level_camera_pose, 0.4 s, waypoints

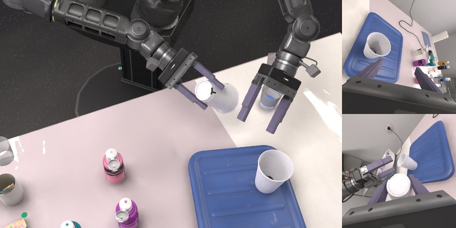R 139 788 628, 78 35 -52, -58 71 -40, 61. L 255 793 545, -39 63 -67, -83 -55 -3, 98. Camera 1753, 3 81 58, 100 -4 0
R535697407578535448442571460061 L564698386461563433417445497098

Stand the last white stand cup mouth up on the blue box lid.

R518697394572528437459591493059 L550691394445551434448417479098
